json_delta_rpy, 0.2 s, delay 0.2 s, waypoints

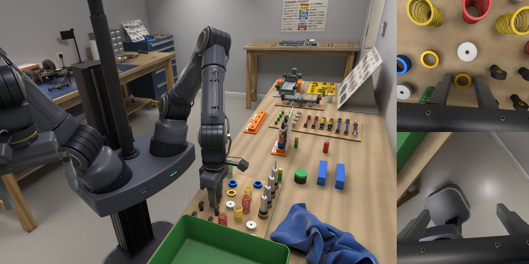R 310 -379 254, 0 1 -100, -39 -92 -1, 110. L 423 26 22, 0 0 -100, 29 -96 0, 39. Base. Camera 854 -449 589, -64 62 -45, 72 69 -7

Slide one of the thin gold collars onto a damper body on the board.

{"right": {"position": {"x": -0.1, "y": -0.1, "z": -0.1}}, "left": {"position": {"x": -0.1, "y": 0.4, "z": 0.0}, "rotation": {"roll": -0.4, "pitch": 0.3, "yaw": 0.0}, "grip": 0.25}, "base": {"forward": -0.1, "left": 0.1, "turn_left": 0.0}}
